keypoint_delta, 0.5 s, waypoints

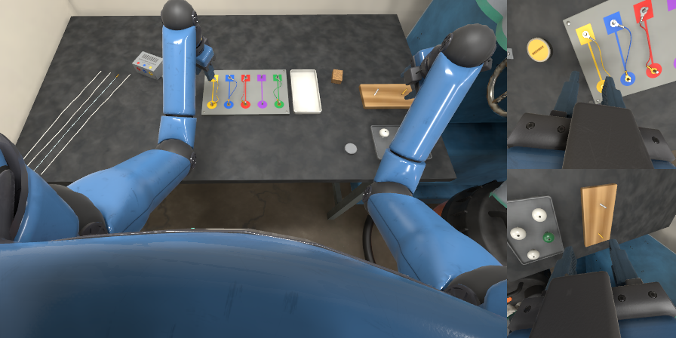R 421 516 473, 17 89 43, -18 -40 90, 50. L -154 588 589, 6 97 25, 87 8 -49, 36. Camera 702, 0 92 40, 100 0 0

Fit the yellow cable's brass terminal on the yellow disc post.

R500500500 L498489508492503498492500498
